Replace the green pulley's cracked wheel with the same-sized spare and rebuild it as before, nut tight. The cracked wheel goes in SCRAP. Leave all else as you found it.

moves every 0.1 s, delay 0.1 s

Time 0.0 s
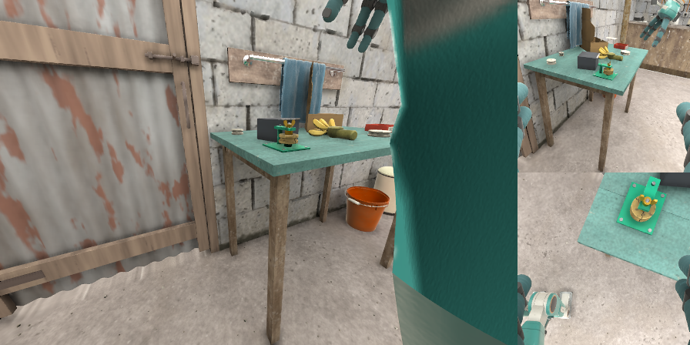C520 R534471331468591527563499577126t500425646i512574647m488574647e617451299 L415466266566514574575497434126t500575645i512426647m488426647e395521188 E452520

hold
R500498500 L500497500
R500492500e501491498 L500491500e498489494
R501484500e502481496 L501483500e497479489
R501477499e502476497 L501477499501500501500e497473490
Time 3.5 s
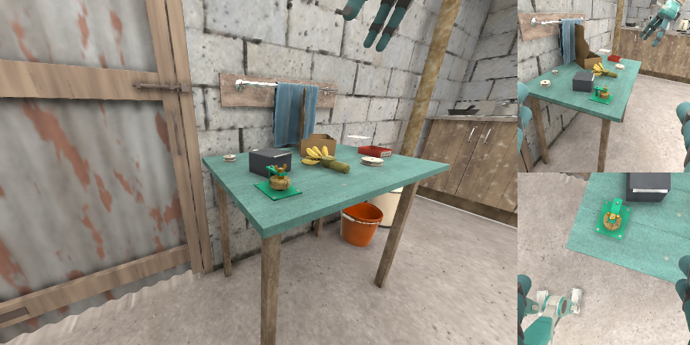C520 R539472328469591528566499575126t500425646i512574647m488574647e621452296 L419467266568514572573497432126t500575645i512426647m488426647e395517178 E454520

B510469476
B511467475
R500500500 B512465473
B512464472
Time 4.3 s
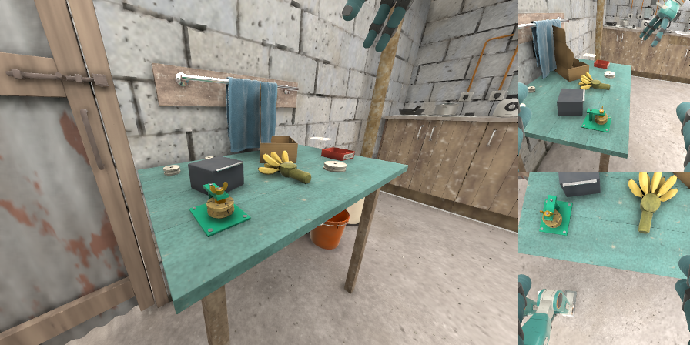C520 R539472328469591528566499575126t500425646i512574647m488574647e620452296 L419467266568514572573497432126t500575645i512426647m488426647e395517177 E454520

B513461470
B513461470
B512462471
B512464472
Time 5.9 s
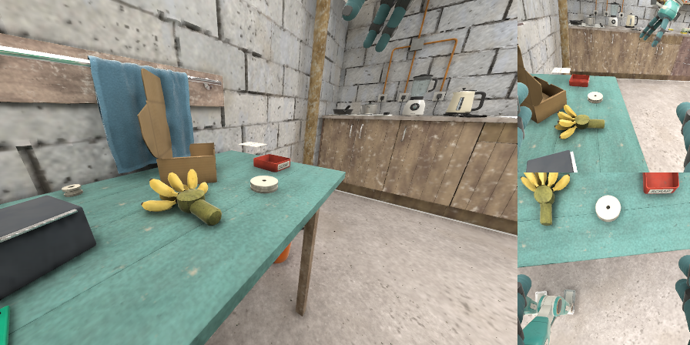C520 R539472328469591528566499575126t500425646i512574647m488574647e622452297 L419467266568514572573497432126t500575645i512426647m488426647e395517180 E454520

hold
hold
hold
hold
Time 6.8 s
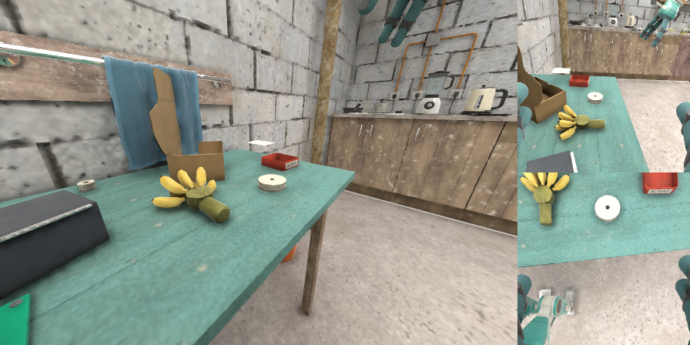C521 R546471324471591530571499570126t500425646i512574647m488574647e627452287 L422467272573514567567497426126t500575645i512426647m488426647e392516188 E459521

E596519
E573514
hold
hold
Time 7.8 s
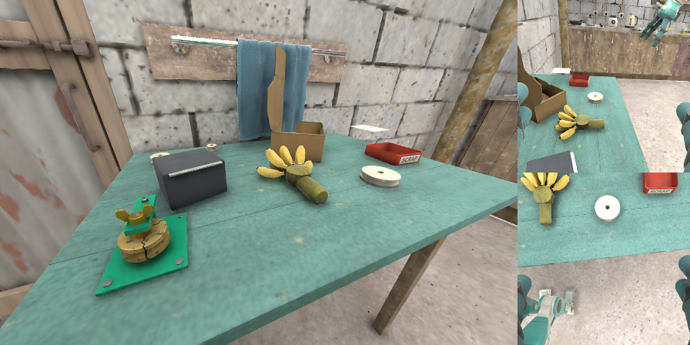C526 R584469294488591540595499531126t500425646i512574647m488574647e640450225 L450465302595514527528497404126t500575645i512426647m488426647e386514240 E485526

L504514496497498511500t500488500i500512500m500512500
L505518494496498515500t500489500i500511500m500511500
L505520493496498518500t500491500i500511500m500511500
L506522493496498519500t500493500i500511500m500511500
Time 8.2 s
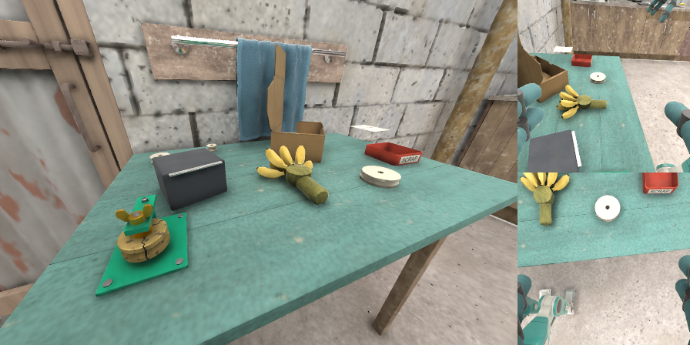C526 R584469294488591540595499531126t500425646i512574647m488574647e640450225 L451471300590532528531498405108t500563646i512438647m488438647e382511239 E485526

L506522494496497518500t500494500i500511500m500511500
L507522494496497518500t500494500i500511500m500511500
L507521493496498518500t500494500i500511500m500511500
L507522493496498519500t500493500i500511500m500511500
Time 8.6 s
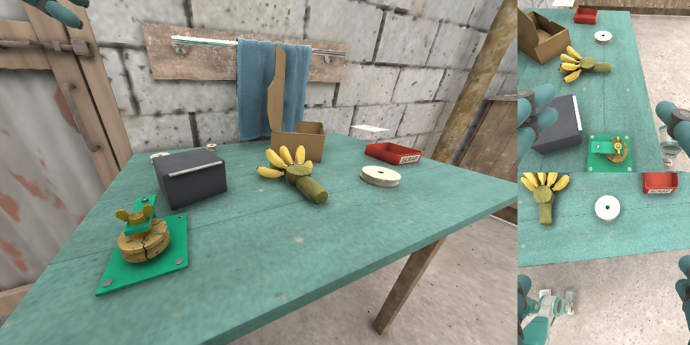C526 R584469294488591540595499531126t500425646i512574647m488574647e640450225 L454481298577557529534502406087t500555646i512452647m488452647e377502239 E485526

L507522494496497519500t500492500i500511500m500511500
L507522494496497518500t500491500i500510500m500510500
L507522494496498518500t500491500i500505500m500505500
L507522494496498518500t500491500i500504500m500504500
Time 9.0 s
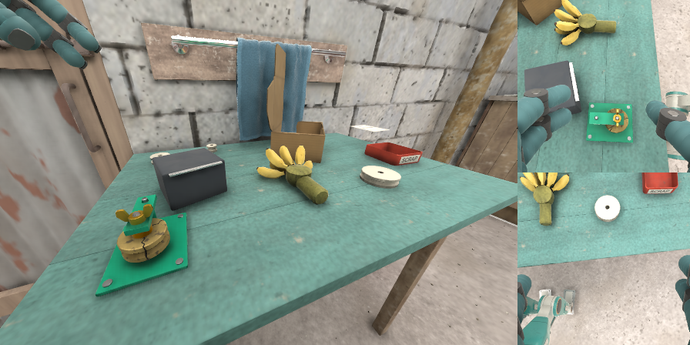C526 R584469294488591540595499531126t500425646i512574647m488574647e640450225 L456492295558577528537506407065t500546646i512464647m488464647e375494243 E485526

L507523493496497518500t500491500
L508523493496497518500t500497499i500505499m500505499
L508523494496497519500t500488498i500512498m500512498e514484528
L508522494495498519500t500497499i500502499m500502499e514476528
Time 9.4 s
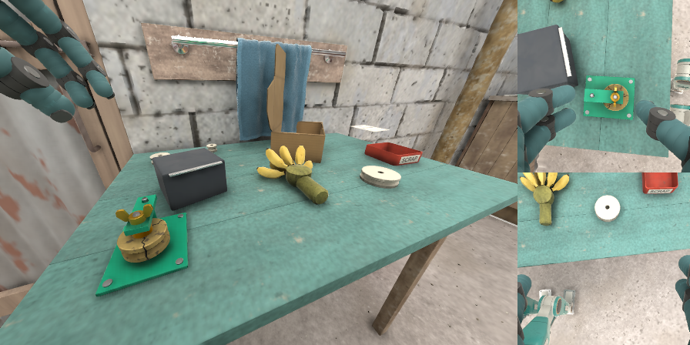C526 R584469294488591540595499531126t500425646i512574647m488574647e640450225 L459502292533591525538511408052t500537646i512468646m488468646e378487253 E485526

L507522494495498518500i500497500m500497500e515472527
L506520495496498516500t500502501i500494501m500494501e517476525
L506518495497498513500e516482521
L503510497499499508500e510489512
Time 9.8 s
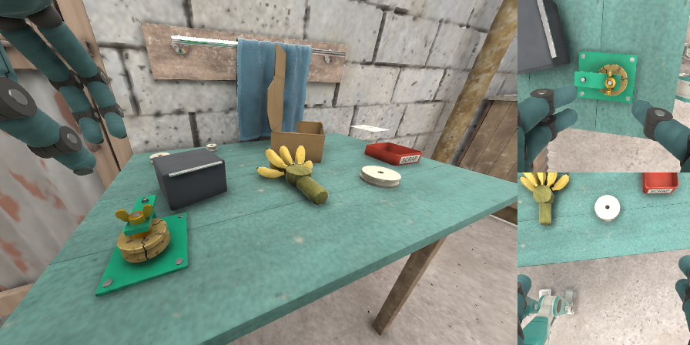C526 R584470294488591540595499531126t500425646i512574647m488574647e640450225 L461511289508598519538515409049t500534645i512468646m488468646e385477264 E485526

hold
L500500500
hold
L500501500499500500500t500499500i500501500m500501500
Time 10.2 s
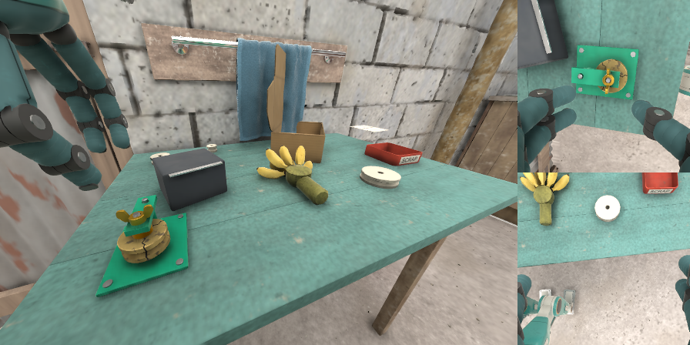C526 R584470294488591540595499531126t500425646i512574647m488574647e640450225 L461513289503598519538516409050t500534646i512468647m488468647e388475267 E485526

L501509502496500500500t500495499i500503499m500503499e500498501
L502518504492501501500t500499500i500501500m500501500e502497503
L502528506489501502500t500499500e506505505
L502533507488501502500t500501500
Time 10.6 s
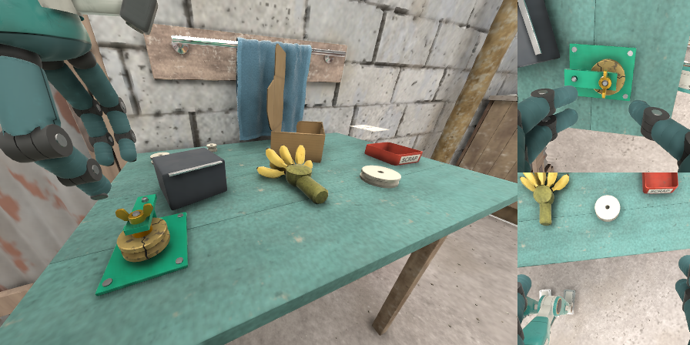C526 R584469294488591540595499531126t500425646i512574647m488574647e640450225 L462520290502600508537507407046t500532645i512469646m488469646e389475269 E485526

L502531505491501502500
L501522503496501501500
L500511501
hold
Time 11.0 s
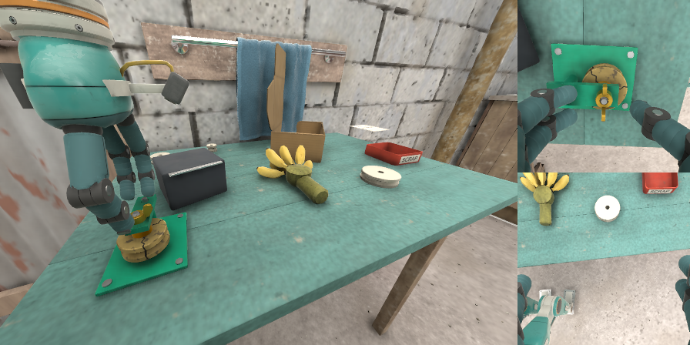C526 R584469294488591540595499531126t500425646i512574647m488574647e640450225 L462530292500600499535499407047t500532645i512468647m488468647e391480270 E485526

hold
hold
L501504500t500492500i500508500m500508500
L501507500t500488500i500512500m500512500
L500506500t500488500i500512500m500512500
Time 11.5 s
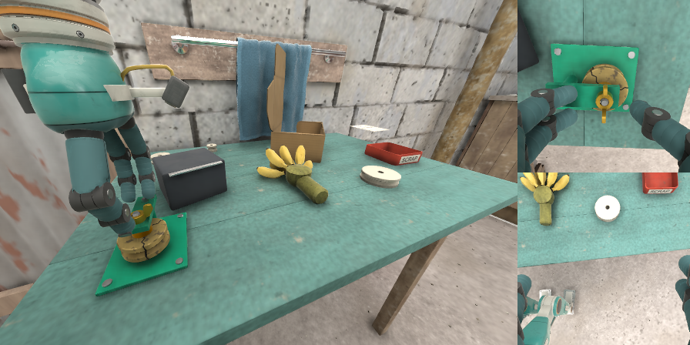C526 R584469294488591540595499531126t500425646i512574647m488574647e640450225 L463531292500600500535500407044t500531645i512470647m488470647e391480270 E485526

Lt500497499i500502499m500502499
Lt500487496i500510497m500510497
Lt500498500i500502500m500502500
Lt500487496i500511498m500511498
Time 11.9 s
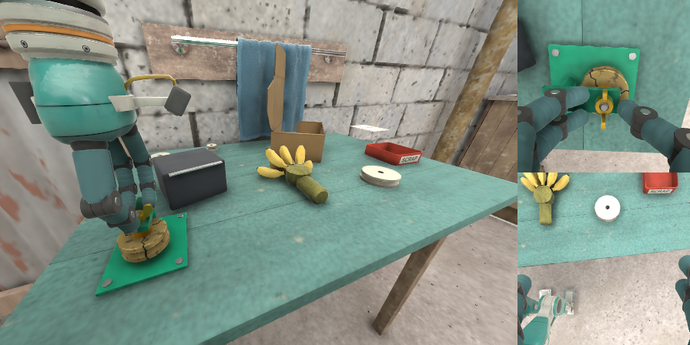C526 R584469294488591540595499531126t500425646i512574647m488574647e640450225 L463532292500600500535500407022t500519644i512480646m488480646e391481269 E485526

L500500500t500480490i500516494m500516494
Lt500478489i500517493m500517493
Lt500484493i500511496m500510496
Lm500510496
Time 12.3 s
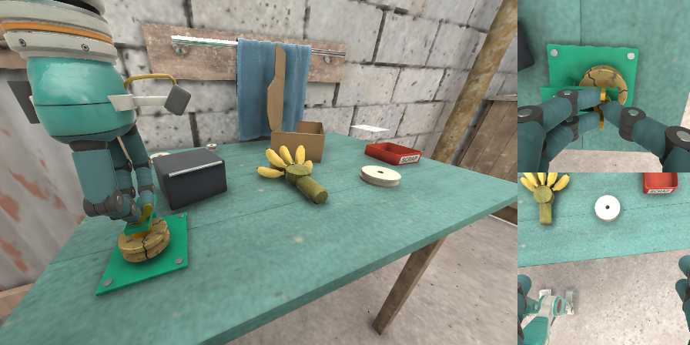C526 R584469294488591540595499531126t500425646i512574647m488574647e640450225 L463532291500600500535500406000t500507640i512491643m488491643e391481270 E485526

Lt500488495i500511496
Lt500486493i500512495m500512495
Lt500485493i500513495m500513495
Lt500484492i500514494
L500502501500496500500t500483491m500514494
L500502501500477500500t500481490i500516493m500516493
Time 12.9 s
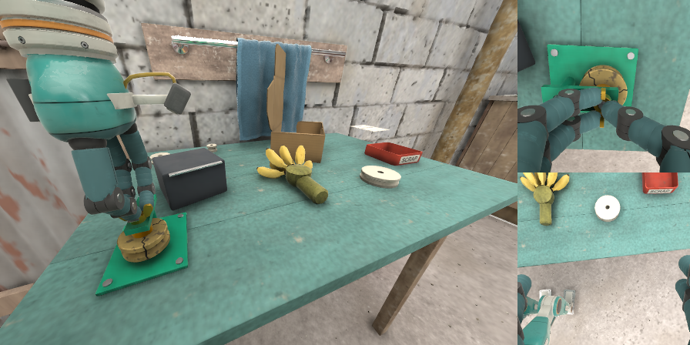C526 R584469294488591540595499531126t500425646i512574647m488574647e640450225 L463532291500600500536499407000t500507642i512491644m488492644e391481270 E485526

L500502501500457500500t500480489i500516492m500516492
L500502501501447500500
L499502501501445501500t500478487i500518491m500518491
L499502501500445501500
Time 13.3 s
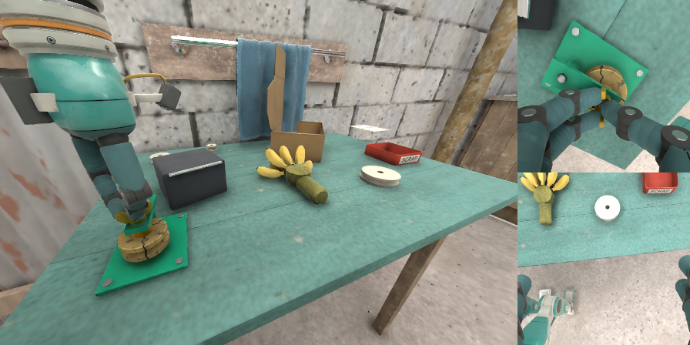C526 R584469294488591540595499531126t500425646i512574647m488574647e640450225 L463531291501600500583499444000t500507642i512491645m488492645e392483269 E485526

L499502501500444500500t500477486i500519490m500519490e500499500
L499502501500444500500e498492500
L499502500500448501500t500476485i500520490m500520490
L499502500500467501500
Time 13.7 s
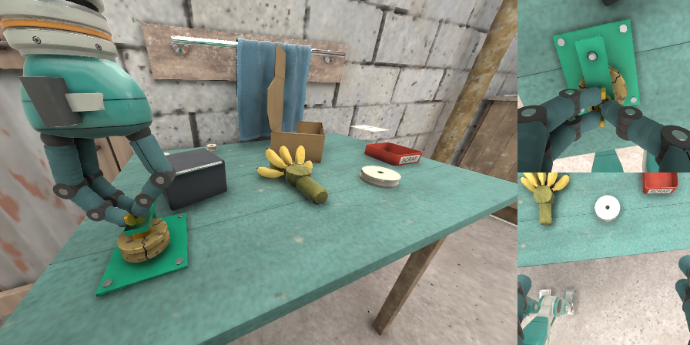C526 R584470294488591540595499531126t500425646i512574647m488574647e640450225 L463532292501600500595499530000t500507642i512492645m488492645e392483269 E485526

L499502500500487501500
hold
hold
L500500500500500500500
hold
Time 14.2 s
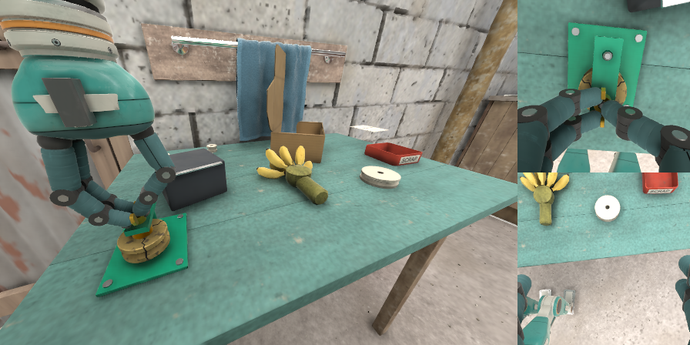C526 R584470294488591540595499531126t500425646i512574647m488574647e640450225 L463532292501600500591499540000t500507642i512492645m488492645e392483269 E485526

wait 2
Lt500479487i500518491m500517491
Lt500491496i500508497m500508497
Lt500501500i500499500m500499500
Lt500502500i500498500m500498500
Lt500503500i500497500m500497500
Lt500505500i500496500m500496500
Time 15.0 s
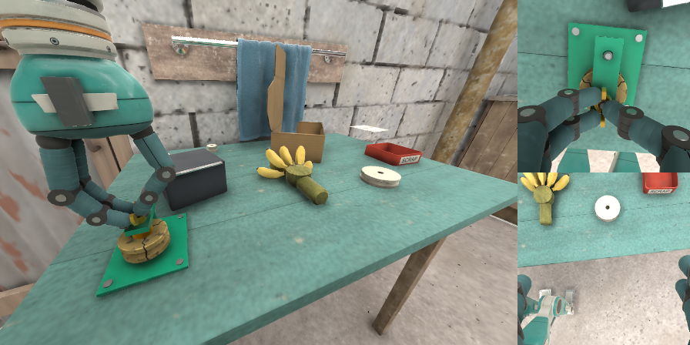C526 R584470294488591540595499531126t500425646i512574647m488574647e640450225 L463532291501600500591499540000t500508642i512490645m488490645e392483269 E485526

Lt500515502i500489501m500488501
Lt500528503i500480501m500480501
Lt500531502i500477501m500477501
Lt500518501m500483500
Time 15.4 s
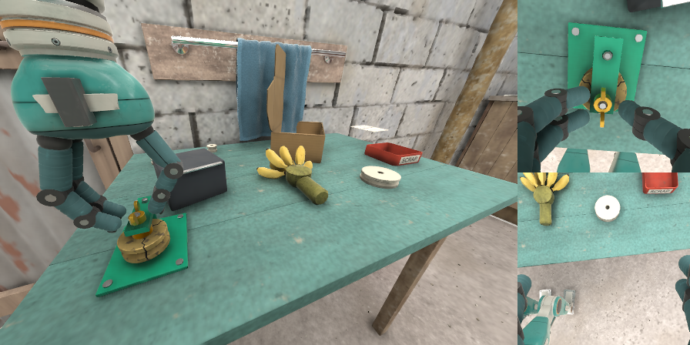C526 R584470294488591540595499531126t500425646i512574647m488574647e640450225 L463532291501600500591499540035t500527645i512476646m488476646e392483269 E485526

Li500490500m500490500
Lt500500501
hold
hold
L490501499
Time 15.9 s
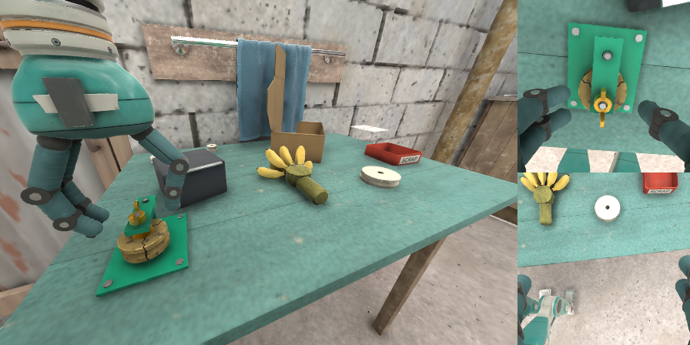C526 R584470294488591540595499531126t500425646i512574647m488574647e640450225 L463532291501600500591499540060t500539645i512463646m488463646e392483269 E485526

L479501498500500501500
L474500502500502501500
L475500506499503500500
L477500499499504500500
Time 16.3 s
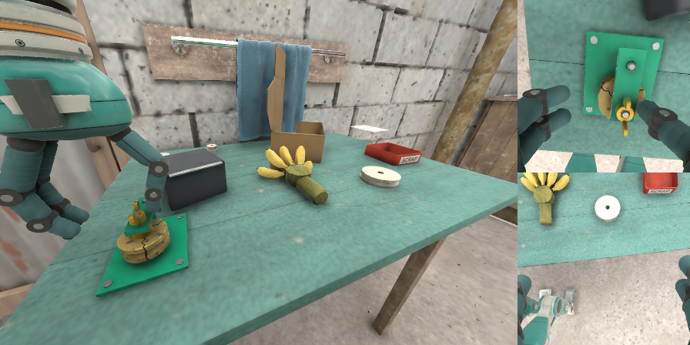C526 R584470294488591540595499531126t500425646i512574647m488574647e640450225 L456532292500600500592500539060t500539646i512463646m488463646e387482265 E485526

L479500489500504500500
L489500480500504500500
L501500477500504500500t500496499
L514500482500504501500t500496499
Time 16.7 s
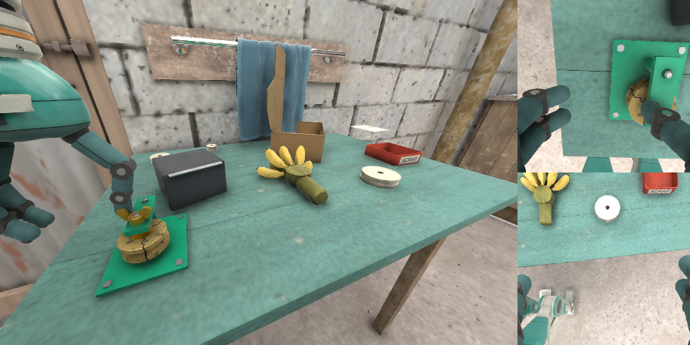C526 R584470294488591540595499531126t500425646i512574647m488574647e640450224 L448532288501600500594499534063t500542646i512462646m488463646e380480258 E485526

L522500491500505500500t500497499
L524500504499505500500
L519500516499504500500t500502500
L508500523500504500500t500504501
